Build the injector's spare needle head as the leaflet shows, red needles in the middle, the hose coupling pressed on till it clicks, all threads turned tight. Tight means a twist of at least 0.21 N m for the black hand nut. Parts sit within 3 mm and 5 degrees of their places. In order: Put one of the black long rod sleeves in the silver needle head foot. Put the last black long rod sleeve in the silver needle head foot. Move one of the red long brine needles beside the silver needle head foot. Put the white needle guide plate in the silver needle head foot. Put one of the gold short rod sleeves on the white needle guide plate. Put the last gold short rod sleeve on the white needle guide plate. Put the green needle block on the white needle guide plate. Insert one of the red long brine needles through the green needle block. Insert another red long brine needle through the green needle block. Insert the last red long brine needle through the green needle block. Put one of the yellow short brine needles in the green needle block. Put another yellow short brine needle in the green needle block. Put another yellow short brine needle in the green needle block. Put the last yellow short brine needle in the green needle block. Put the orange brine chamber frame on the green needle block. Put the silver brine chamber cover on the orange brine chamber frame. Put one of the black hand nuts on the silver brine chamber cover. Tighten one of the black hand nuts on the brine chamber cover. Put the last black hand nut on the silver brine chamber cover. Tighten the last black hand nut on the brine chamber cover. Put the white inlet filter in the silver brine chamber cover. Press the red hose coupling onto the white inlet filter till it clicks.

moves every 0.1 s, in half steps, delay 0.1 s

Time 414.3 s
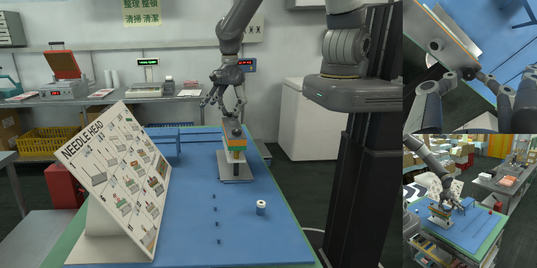C520 R524565487500600500436500577028t500471676i530621661m500522678r470621660e582422457

R503500501501602502500t500511497i500496503m500487495r500495504
R503500501501610502500i500494505r500493505e495514457
R501500502500612500500i500495504r500495504
R500500500500610500500i500496502r500497502
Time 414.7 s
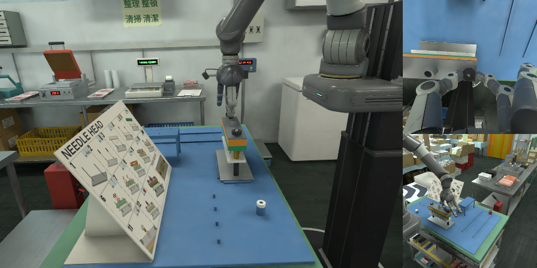C520 R525565487500600500508500600025t500473676i530612667m500521677r470611668e582424450

R500498500500606500500i500497502r500499500
R500498500500606500500i500497502r500499501
R500500500500606500500i500494504r500496502
R500500500500604500500i500496503r500494503
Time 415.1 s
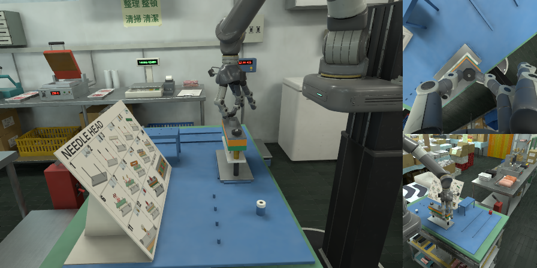C520 R525565486500600500579500561025t500473676i530609670m500522678r470609670e580428441

R500500500500602500500i500498501r500496502
R500500500500602500500r500495503
R500500500500602500500i500501499r500494503
R500500500500600500500i500498501r500495502e493528464
